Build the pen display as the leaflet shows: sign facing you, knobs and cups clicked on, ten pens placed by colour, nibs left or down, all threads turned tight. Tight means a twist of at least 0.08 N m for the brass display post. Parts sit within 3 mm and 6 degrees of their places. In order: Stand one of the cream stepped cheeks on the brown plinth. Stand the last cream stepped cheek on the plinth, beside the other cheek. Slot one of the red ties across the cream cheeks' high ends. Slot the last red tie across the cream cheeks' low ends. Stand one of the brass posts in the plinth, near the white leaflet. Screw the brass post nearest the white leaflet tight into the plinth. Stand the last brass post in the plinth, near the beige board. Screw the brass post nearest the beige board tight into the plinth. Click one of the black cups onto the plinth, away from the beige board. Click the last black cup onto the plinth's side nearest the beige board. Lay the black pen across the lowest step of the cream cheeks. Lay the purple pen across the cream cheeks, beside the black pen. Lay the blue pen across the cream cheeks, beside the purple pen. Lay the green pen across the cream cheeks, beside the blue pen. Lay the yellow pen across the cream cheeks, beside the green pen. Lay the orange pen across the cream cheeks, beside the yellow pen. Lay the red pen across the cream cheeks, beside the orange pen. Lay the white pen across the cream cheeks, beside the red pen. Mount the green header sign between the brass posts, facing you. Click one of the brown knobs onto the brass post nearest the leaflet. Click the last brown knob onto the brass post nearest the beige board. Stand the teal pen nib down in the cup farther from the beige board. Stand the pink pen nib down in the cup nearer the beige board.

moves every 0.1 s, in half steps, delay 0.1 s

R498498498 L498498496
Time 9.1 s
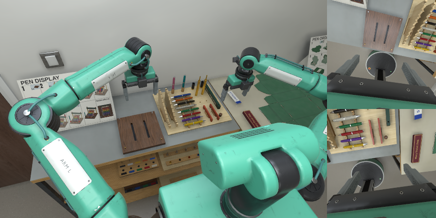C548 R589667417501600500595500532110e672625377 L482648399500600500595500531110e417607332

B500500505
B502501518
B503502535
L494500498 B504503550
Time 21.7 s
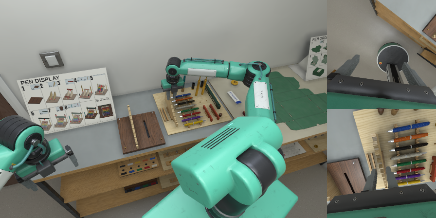C548 R518699445501600500596499529024e607635422 L423648313500600500579500562110e389618229

R500512498
R500528496
R500540496e494510502
R500542498e494510502
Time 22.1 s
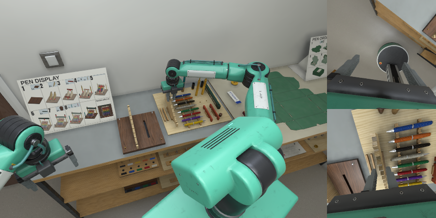C548 R517703445501600500596499529024e607636422 L423648313500600500579500562110e389618229

R502534500e494512502
R502526498e494512502
R502516498e492506502
R502508498
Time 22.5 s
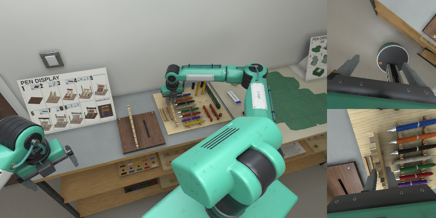C548 R517711445501600500596499529024e606638422 L423648313500600500579500562110e389618229

hold
hold
R500498498500500500476
hold
hold
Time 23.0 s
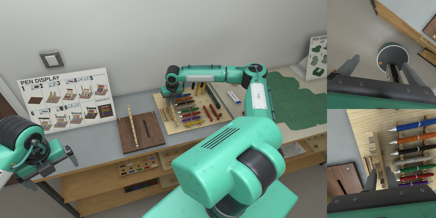C548 R517711445501600500596499529024e606638422 L423648313500600500579500562110e389618229

hold
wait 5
R500500498
hold
hold
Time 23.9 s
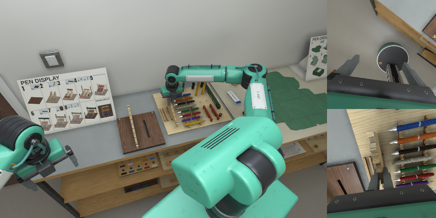C548 R517711445501600500596499529010e606638422 L423648312500600500579500562110e389618229

R498476496
R490454488
R463452465
R434466442
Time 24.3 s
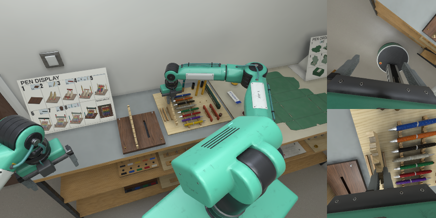C548 R516707444501600500596499529010e606637422 L423648313500600500579500562110e389618229

R417480429e424488513
R413488425e418486511
R413496425e414490507
R417502427
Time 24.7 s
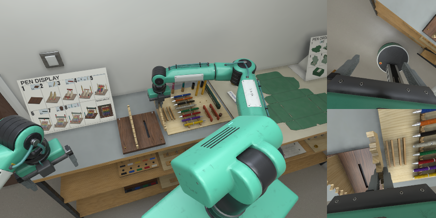C548 R498702429501600500596499529010e593634424 L423648313500600500579500562110e389617229

R427506435
R440508446
R463518465
R481520483
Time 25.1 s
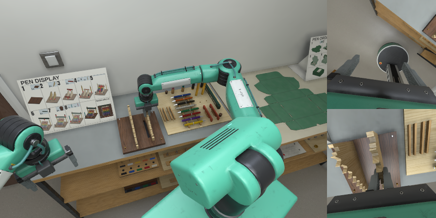C548 R485704417501600500596499529010e577635425 L423648312500600500579500562110e389618229

R496514494
hold
hold
hold
